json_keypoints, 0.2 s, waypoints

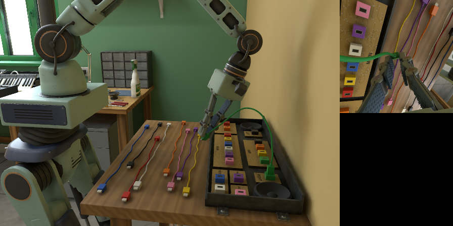R 461 36 88, -38 -2 -92, -76 -56 33, 15. Base. Camera 491 -766 384, -17 94 -29, 98 17 -1
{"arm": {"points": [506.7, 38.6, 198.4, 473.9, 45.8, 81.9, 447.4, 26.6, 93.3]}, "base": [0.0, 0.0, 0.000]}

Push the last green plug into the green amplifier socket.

{"arm": {"points": [530.6, 46.4, 204.3, 505.7, 31.8, 87.4, 488.4, 23.9, 93.8]}, "base": [-0.6, -0.3, 0.000]}
